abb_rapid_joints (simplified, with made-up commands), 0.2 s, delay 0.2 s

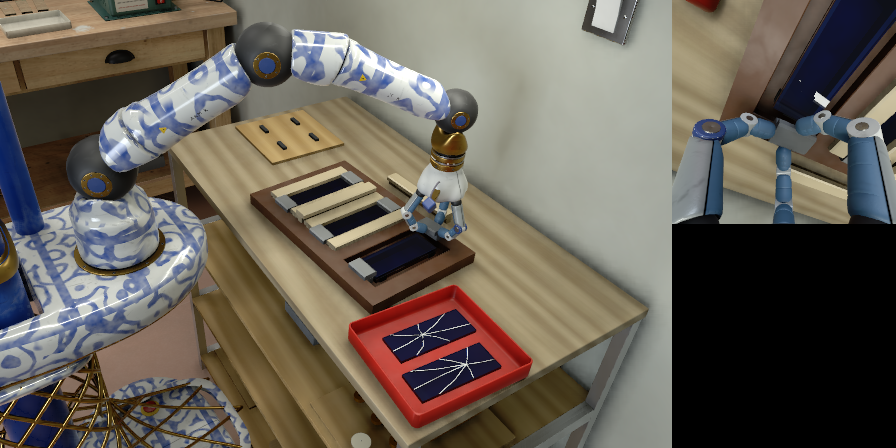R joints 29 49 -1 65 1 66 -121, 570 -289 889, -1 1 -100, -2 100 1, 27, tips 0 -19 132, 21 11 133, -20 11 132. Torso joints 487. Base. Camera -147 -930 1592, 48 64 -59, 81 -58 3
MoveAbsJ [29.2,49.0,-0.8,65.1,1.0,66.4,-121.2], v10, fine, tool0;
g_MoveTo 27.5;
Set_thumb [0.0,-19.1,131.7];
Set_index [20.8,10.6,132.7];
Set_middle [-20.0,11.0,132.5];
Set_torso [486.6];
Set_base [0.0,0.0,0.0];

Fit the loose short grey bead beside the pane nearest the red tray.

MoveAbsJ [31.6,52.4,0.8,61.4,3.1,69.0,-123.4], v80, fine, tool0;
g_MoveTo 12.7;
Set_thumb [0.0,-17.8,131.2];
Set_index [5.8,8.6,123.7];
Set_middle [-6.0,9.6,124.6];
